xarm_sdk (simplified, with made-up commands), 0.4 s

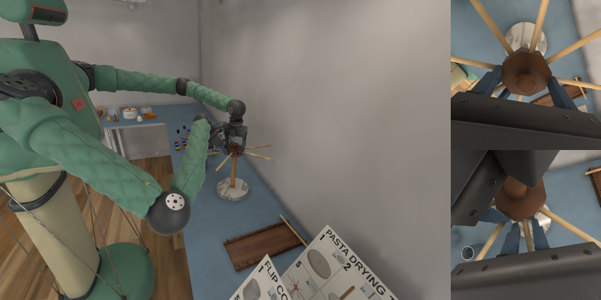R 760 -24 278, 55 6 -83, 11 -99 0, 23. L 819 -18 293, 0 -1 -100, 78 -62 1, 83. Base. Camera 533 -930 789, 22 85 -48, 97 -23 3
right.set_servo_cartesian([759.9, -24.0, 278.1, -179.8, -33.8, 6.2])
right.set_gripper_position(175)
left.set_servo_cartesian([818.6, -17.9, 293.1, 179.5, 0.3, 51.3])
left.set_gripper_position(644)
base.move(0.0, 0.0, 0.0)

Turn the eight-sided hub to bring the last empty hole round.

right.set_servo_cartesian([726.9, -28.6, 304.2, -179.8, -33.9, 6.3])
left.set_servo_cartesian([818.9, -17.5, 290.4, 179.7, 0.3, 51.4])
left.set_gripper_position(568)
base.move(-0.1, -0.1, 0.0)
